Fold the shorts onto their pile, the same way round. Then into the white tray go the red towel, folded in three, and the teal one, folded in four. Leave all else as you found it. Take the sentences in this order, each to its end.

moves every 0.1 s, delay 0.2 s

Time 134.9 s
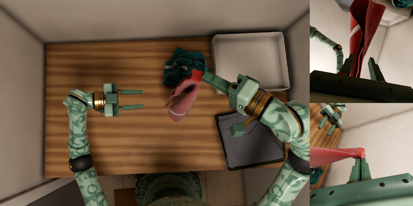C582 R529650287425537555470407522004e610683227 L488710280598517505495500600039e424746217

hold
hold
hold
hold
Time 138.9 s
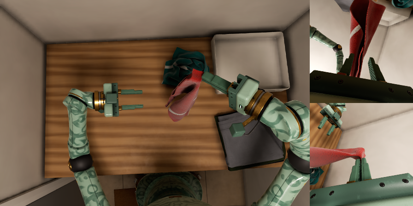C582 R529650287425537555470407522004e610683227 L488710280598517505495500600039e424746217

hold
hold
hold
hold
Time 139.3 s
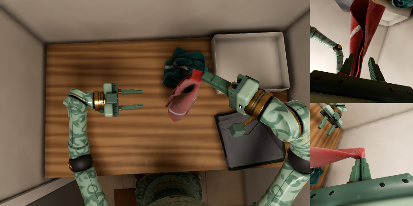C582 R529650287425537555470407522004e610683227 L488710280598517505495500600039e424746217

hold
hold
hold
hold
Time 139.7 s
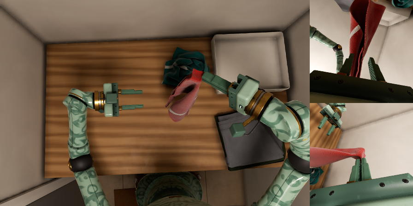C582 R529650287425537555470407522004e610683227 L488710280598517505495500600039e424746217

hold
hold
hold
hold
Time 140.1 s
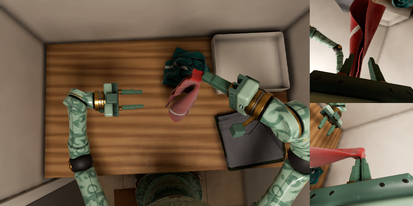C582 R529650287425537555470407522004e610683227 L488710280598517505495500600039e424746217

hold
hold
hold
hold
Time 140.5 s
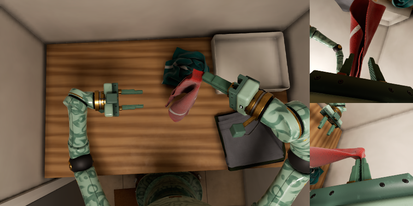C582 R529650287425537555470407522004e610683227 L488710280598517505495500600039e424746217

hold
hold
hold
hold
